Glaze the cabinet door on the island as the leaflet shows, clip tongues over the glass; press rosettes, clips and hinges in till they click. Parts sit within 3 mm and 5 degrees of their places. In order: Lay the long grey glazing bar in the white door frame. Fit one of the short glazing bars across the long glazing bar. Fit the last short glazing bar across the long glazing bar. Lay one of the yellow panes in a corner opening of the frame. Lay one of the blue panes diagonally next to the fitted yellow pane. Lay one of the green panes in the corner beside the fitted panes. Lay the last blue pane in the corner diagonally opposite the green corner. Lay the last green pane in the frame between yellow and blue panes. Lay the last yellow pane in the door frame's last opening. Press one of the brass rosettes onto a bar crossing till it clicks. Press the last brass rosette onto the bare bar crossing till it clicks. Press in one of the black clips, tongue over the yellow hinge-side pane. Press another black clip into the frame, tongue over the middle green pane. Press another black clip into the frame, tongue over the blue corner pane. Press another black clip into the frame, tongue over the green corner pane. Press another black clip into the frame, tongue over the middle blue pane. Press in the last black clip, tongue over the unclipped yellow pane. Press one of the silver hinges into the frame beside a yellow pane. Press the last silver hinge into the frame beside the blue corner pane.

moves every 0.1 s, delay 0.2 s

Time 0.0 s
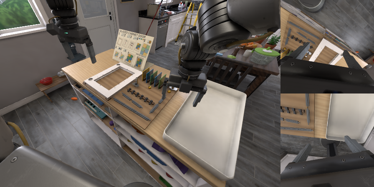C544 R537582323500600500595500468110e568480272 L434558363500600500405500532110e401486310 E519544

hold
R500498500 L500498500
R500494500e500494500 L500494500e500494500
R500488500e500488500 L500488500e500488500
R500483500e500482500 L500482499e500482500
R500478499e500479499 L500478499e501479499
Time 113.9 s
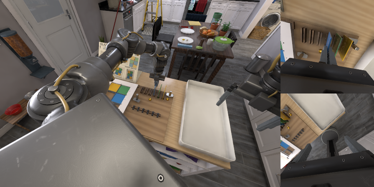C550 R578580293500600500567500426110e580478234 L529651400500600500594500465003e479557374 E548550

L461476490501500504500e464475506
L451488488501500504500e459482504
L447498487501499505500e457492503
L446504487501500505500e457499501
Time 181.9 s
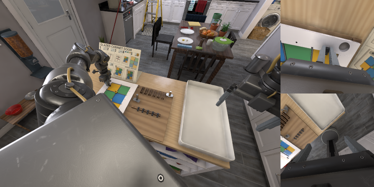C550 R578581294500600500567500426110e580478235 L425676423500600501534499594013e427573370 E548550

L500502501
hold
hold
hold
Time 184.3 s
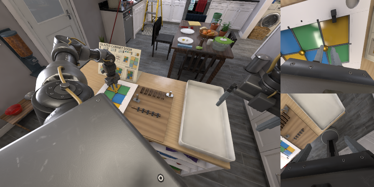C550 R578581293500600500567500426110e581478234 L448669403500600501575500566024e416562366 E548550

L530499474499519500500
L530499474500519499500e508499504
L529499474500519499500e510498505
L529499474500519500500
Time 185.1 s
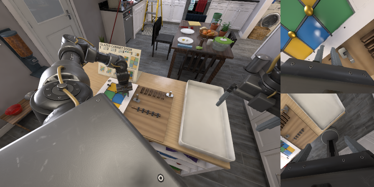C550 R578581293500600500567500426110e581478234 L473668381500600501599500515024e424563370 E548550

L529500474500519500500
L529500474500519500500
L529501475500518500500
L527502477500517500500
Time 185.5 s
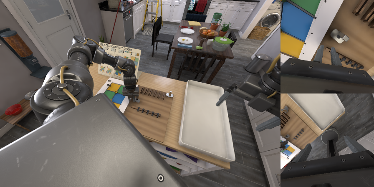C550 R578581293500600500567500426110e581478234 L485668370500600500599500487024e434566373 E548550

L521505481500514500500e525505504
L514506487500510500500
L507506494
L502506498
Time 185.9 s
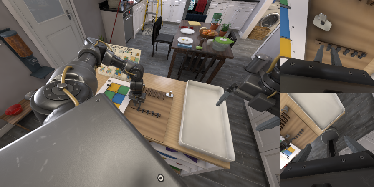C550 R578581293500600500567500426110e580478234 L494670362500600501594500467024e444568374 E548550

L500504499
L499502500
L500501500
hold
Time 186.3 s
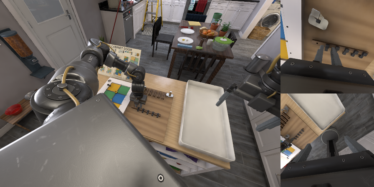C550 R578581293500600500567500426110e581478234 L495672362500600501594500466024e445570374 E548550

hold
hold
hold
L500506500499501500500
L501513500
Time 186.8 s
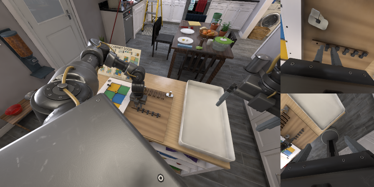C550 R578581293500600500567500426110e581478234 L495672362500600501594500466024e445570374 E548550

L501514499500501500500
L501511500
L500506500
L500502499500501500500
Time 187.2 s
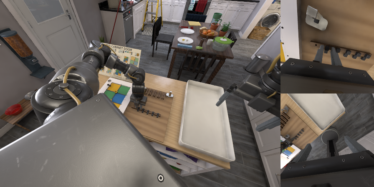C550 R578581293500600500567500426110e581478234 L495677361500600500594500465024e447573374 E548550

hold
L500499500500500500476
hold
hold
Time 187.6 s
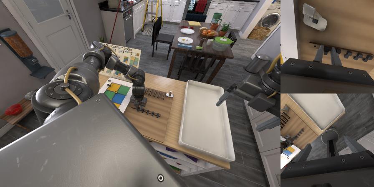C550 R578581293500600500567500426110e581478234 L495678362500600500593500464024e447573374 E548550

hold
hold
hold
hold
hold
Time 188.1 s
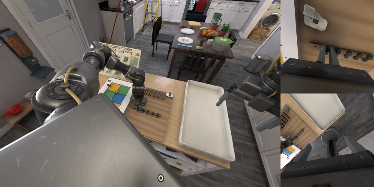C550 R578581293500600500567500426110e581478234 L495678362500600500593500464013e447573374 E548550

L500498499
L500495499
L500492500
L500490500
L500488500
L498486501500499500500
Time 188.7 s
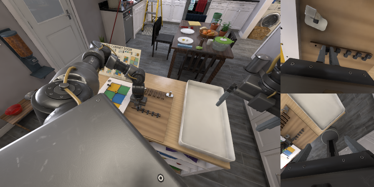C550 R578581293500600500567500426110e581478234 L495675361500600500593500464013e446571374 E548550

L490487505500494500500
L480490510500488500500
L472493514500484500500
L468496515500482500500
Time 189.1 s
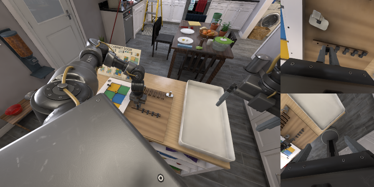C550 R578581293500600500567500426110e580478234 L491669364500600500596500473013e440568374 E548550

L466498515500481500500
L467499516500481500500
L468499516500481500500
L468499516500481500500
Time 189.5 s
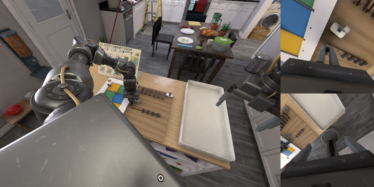C550 R578581293500600500567500426110e581478234 L479668369500600500600500496014e427565370 E548550

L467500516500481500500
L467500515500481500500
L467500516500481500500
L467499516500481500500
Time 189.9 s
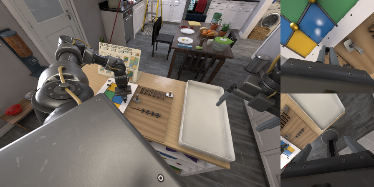C550 R578581293500600500567500426110e581478234 L465668376500600500597500524013e415562366 E548550

L467499516500480501500
L467499516500480501500
L468499516501481500500
L467500516501481500500
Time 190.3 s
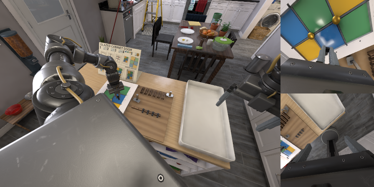C550 R578581293500600500567500426110e581478234 L451668383500600500586500551013e408560362 E548550

L467500515500481500500
L467499516500481500500
L467500516500481500500
L467500516500481500500
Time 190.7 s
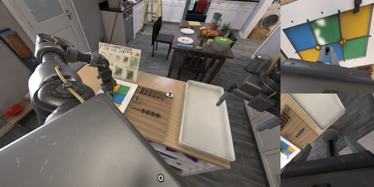C550 R578581293500600500567500426110e581478234 L437668390500600500568500573013e403558359 E548550

L468501515500481500500
L470503514501483501500
L476505512501486501500
L484507508500491500500
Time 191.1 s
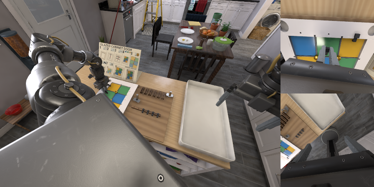C550 R578581293500600500567500426110e581478234 L422669398500600500543500590013e401557357 E548550

L492508504500495500500
L498506501
L501504499
hold
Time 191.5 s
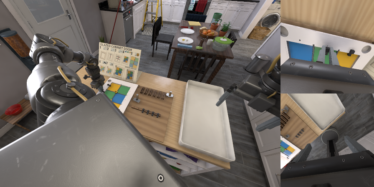C550 R578581293500600500567500426110e581478234 L417671400500600500534500594013e402559358 E548550

hold
L500500500
hold
hold
hold
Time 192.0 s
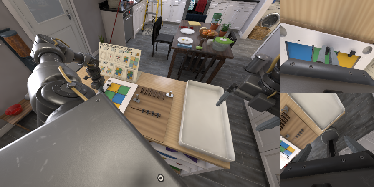C550 R578581293500600500567500426110e581478234 L418672400500600500534500594013e402559358 E548550

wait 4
L499501499
L499503499
L499504500
L500505500
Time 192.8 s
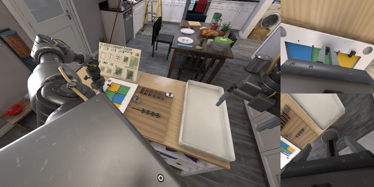C550 R578581293500600500567500426110e581478234 L417673400500600500534500594013e402559358 E548550

L500505500
L500505500
L500505500
L500506500
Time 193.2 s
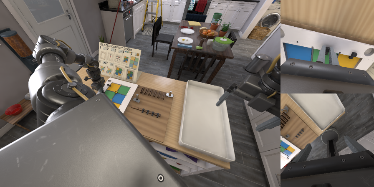C550 R578581293500600500567500426110e581478234 L417675400500600500534500594013e403560359 E548550

L500506500
L500509500
L500511500
L499502502500500500500
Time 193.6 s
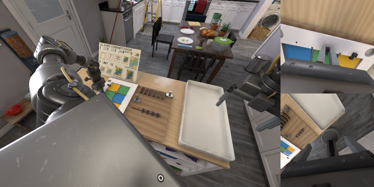C550 R578581294500600500567500426110e580479235 L417676401500600501534499594013e404561360 E548550

L500502501
L500502501499500499500
hold
hold
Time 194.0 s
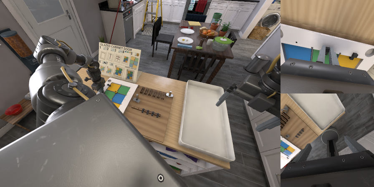C550 R578581293500600500567500426110e581478234 L417676400500600500534500594013e404561359 E548550

hold
L500502500
L500501500
L500500500500500499511
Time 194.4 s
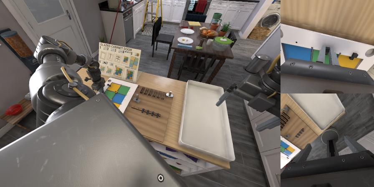C550 R578581293500600500567500426110e581478234 L417676400500600500534500594013e404561359 E548550

hold
hold
hold
hold
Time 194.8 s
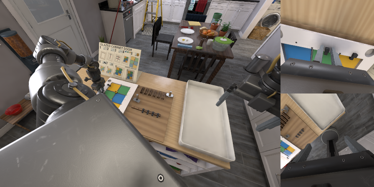C550 R578581293500600500567500426110e581478234 L417676400500600500534499594024e403561359 E548550

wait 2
L500492499
L502486499500501500500
L512485495500506500500
L522488489499512500500
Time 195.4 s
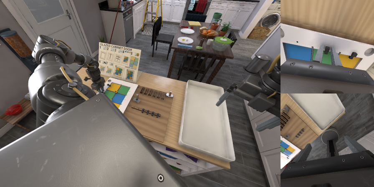C550 R578581293500600500567500426110e581478234 L418673399501600500535499594024e402559358 E548550

L531492485499516501500
L536496483500518500500
L537498482500519500500
L537499482500519500500
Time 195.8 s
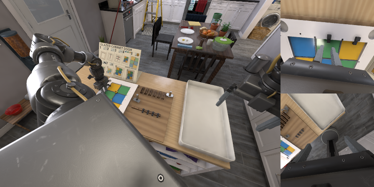C550 R578581293500600500567500426110e581478234 L429669394500600500554500584024e402558358 E548550

L537499482500519500500
L537499482500519500500
L538499482500520500500
L537499483499519500500
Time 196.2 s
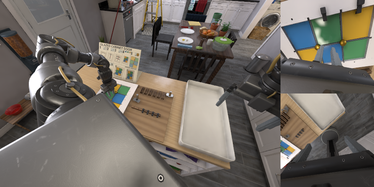C550 R578581293500600500567500426110e581478234 L445669386500600500575500566024e406560361 E548550

L536499483499519500500
L537499482500519500500
L537499482500519500500e524506512
L537499482500519500500
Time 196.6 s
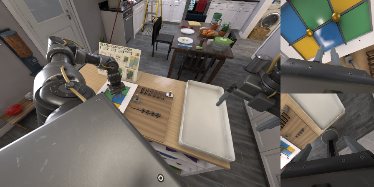C550 R578581293500600500567500426110e581478234 L461668379500600500591500542024e413564365 E548550

L537499483500519500500
L536500482500519500500
L536500483500519500500
L537499482499519500500
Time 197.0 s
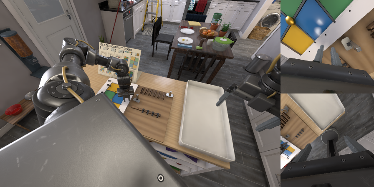C550 R578581293500600500567500426110e581478234 L476668372500600500599500514024e425567370 E548550

L537499482500519500500
L537500482500519500500
L536501483500518500500
L533502485500516500500e535505505
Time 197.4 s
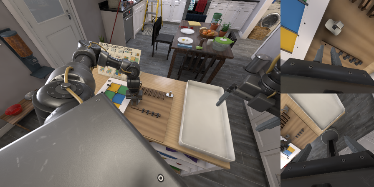C550 R578581293500600500567500426110e581478234 L494668363500600500598500483024e439571373 E548550

L525504488500513500500
L517506491500509500500
L508507495500505500500
L502506498
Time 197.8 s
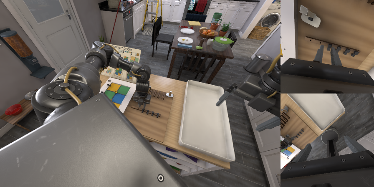C550 R578581293500600500567500426110e580478234 L503670359499600500594501467024e451573374 E548550

L500504500
L500502500
hold
hold
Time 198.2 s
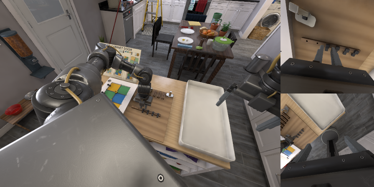C550 R578581293500600500567500426110e581478234 L504672358499600500594500465024e453574374 E548550

hold
hold
L500504500
L500508500
L501511499500501499500
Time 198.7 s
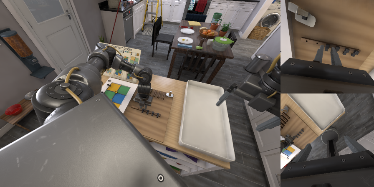C550 R578581293500600500567500426110e581478234 L504672358500600500594500465024e453575374 E548550

L501511500500502499500
L501509500
L500506500
hold
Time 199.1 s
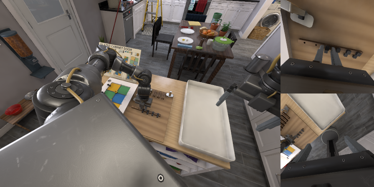C550 R578581293500600500567500426110e581478234 L504676358500600500593500464024e453577373 E548550

hold
L500500500500500500476
hold
hold
hold
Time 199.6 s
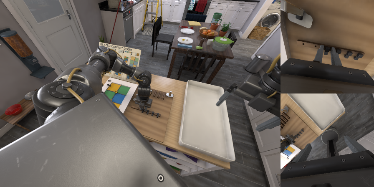C550 R578581293500600500567500426110e581478234 L504678358500600500593500464024e453578373 E548550

hold
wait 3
L500497499
L500494500
L500492500
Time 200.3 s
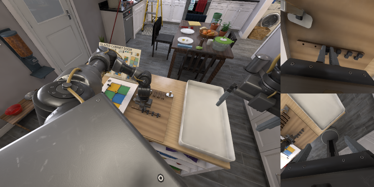C550 R578581293500600500567500426110e581478234 L504677358500600500593500464013e453578373 E548550

L500491500
L500488500
L499486500500499500500
L489487502500494500500
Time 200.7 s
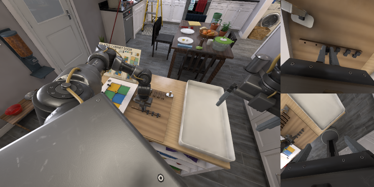C550 R578581293500600500567500426110e581478234 L504673358500600500593500464013e452576374 E548550

L476490504500489500500
L465494506500484500500
L460496507499481500500
L459498507499481500500
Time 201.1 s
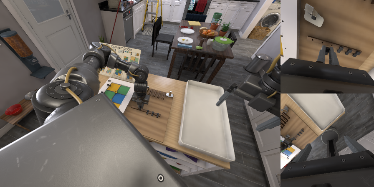C550 R578581293500600500567500426110e580478234 L495669360500600500598500478013e442572373 E548550

L459499508500481500500
L460500507500481501500
L460499508500480500500
L460499508500480500500
